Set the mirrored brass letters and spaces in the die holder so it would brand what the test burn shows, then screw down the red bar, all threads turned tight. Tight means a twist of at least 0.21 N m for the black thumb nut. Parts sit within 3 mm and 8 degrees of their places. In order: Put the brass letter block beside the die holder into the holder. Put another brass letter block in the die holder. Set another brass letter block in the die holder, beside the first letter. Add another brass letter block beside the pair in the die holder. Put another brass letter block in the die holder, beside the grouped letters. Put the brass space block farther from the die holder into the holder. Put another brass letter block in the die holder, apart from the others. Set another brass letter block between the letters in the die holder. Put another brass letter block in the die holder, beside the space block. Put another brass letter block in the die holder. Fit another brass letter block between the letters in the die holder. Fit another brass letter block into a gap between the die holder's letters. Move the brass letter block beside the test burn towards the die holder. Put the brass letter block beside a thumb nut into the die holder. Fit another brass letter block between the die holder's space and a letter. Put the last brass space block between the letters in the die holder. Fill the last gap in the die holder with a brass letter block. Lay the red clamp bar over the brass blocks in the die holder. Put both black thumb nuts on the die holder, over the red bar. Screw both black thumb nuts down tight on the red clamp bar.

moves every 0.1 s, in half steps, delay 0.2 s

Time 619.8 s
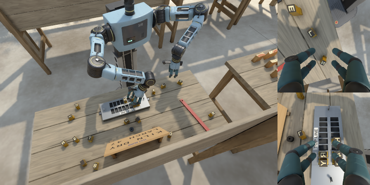C557 R485710369449584482468500595041t519471631i519529631m481529631r481471631e442637378 L561706426500600500507500600041t519529631i519471631m481471631r481529631e600624487

R481388444500464497500e457426506
R474358411502444496500e434410513
R467344386503428495500
R462340370505418496500
R459346360505414496500i500501500r500499500
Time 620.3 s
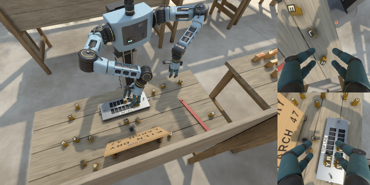C557 R483693359455585473450501587057t519463631i519537631m481537631r481463631e434627379 L562706426500600500507500600041t519529631i519471631m481471631r481529631e600624487

R457374354505410496500
R457408351505410496500 L498500501
R457448351503408498500
R458476352503410498500
R460494358503414500500
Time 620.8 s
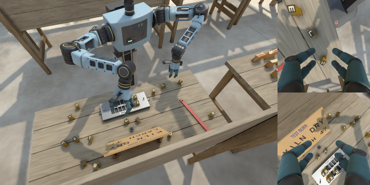C557 R475663326485589457406500534059t519462631i519538631m481538631r481462631e416619384 L561706426500600500507500600041t519529631i519471631m481471631r481529631e600624487

R462500370503422500500
R470508397500436500500
R479514425500454500500
R488520456499472498500
R497518480
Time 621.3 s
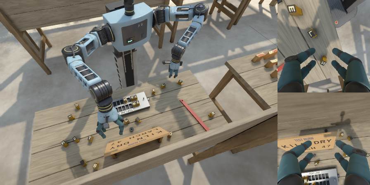C557 R468661298510591459403500476059t519462631i519538631m481538631r481462631e417623382 L561706426500600500507500600041t519529631i519471631m481471631r481529631e600624487

R499514496
R501506502498498501500
hold
R501500504
hold
